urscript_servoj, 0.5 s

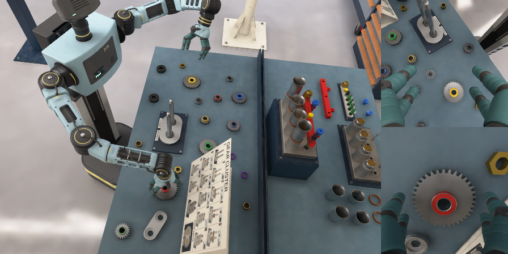R joints 78 31 -87 52 84 -81 -32, 605 -264 899, -1 0 -100, 59 80 0, 112, tips 19 -66 131, 19 66 131, -19 66 132, -19 -66 131. L joints 82 71 -56 97 120 -105 27, 427 289 1163, -8 -50 -87, -99 16 0, 80, tips 19 48 131, 19 -48 131, -19 -49 131, -19 48 131. Torso joints 733. Base. Camera 908 -653 2113, -25 49 -83, 87 49 3
servoj([1.3650, 0.5331, -1.5251, 0.9133, 1.4704, -1.4194, -0.5516]) # right
rq_move(0) # right
set_thumb([0.019, -0.066, 0.131]) # right
set_index([0.019, 0.066, 0.131]) # right
set_middle([-0.019, 0.066, 0.132]) # right
set_ring([-0.019, -0.066, 0.131]) # right
servoj([1.4283, 1.2439, -0.9800, 1.6947, 2.1010, -1.8292, 0.4684]) # left
rq_move(72) # left
set_thumb([0.019, 0.048, 0.131]) # left
set_index([0.019, -0.048, 0.131]) # left
set_middle([-0.019, -0.049, 0.131]) # left
set_ring([-0.019, 0.048, 0.131]) # left
set_torso([0.733])
set_base([0.000, 0.000, 0.0000])

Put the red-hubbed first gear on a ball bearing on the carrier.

servoj([1.3120, 0.4988, -1.5240, 0.8480, 1.4534, -1.3633, -0.5797]) # right
rq_move(15) # right
set_thumb([0.019, -0.062, 0.132]) # right
set_index([0.019, 0.058, 0.131]) # right
set_middle([-0.019, 0.061, 0.132]) # right
set_ring([-0.019, -0.060, 0.131]) # right
servoj([1.4283, 1.2418, -0.9806, 1.6924, 2.1002, -1.8296, 0.4681]) # left
set_base([0.000, 0.000, 0.0002])
